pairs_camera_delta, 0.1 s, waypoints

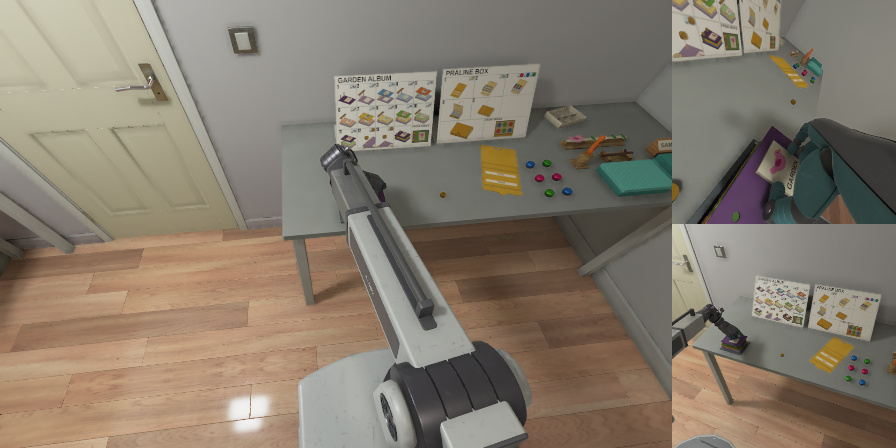R 107 -98 1038, 0 54 84, 99 -10 7, 20, tips 17 20 106, 17 78 105, 7 33 70, -8 29 64, -17 31 57. Base. Camera 864, 0 -57 -82

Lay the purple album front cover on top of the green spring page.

position x=-10 y=+2 z=+4 rotation rx=+0.2 ry=+0.0 rz=+0.0 grip=-15 thumb thumb_x=+0 thumb_y=+9 thumb_z=-3 index index_x=+1 index_y=-10 index_z=-3 middle middle_x=+0 middle_y=+0 middle_z=+0 ring ring_x=+0 ring_y=+0 ring_z=-1 little little_x=+0 little_y=+0 little_z=+1 | base forward=+0 left=+0 turn_left=+0.0
